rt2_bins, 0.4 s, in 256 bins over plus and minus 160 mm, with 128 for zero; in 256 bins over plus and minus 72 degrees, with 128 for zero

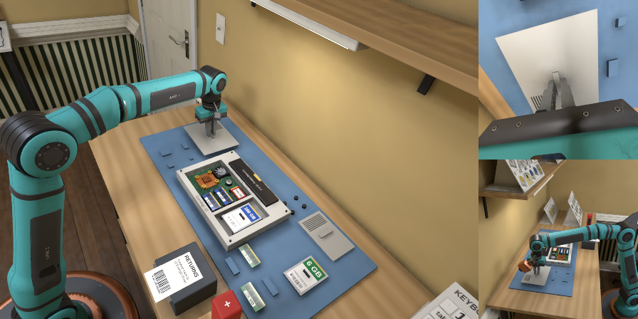R 796 24 42, 0 0 -100, -95 31 -1, 11. Base. Camera 134 -617 743, 60 44 -67, 65 -75 8

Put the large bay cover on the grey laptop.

0 97 92 156 128 129 129 255 128 128 128
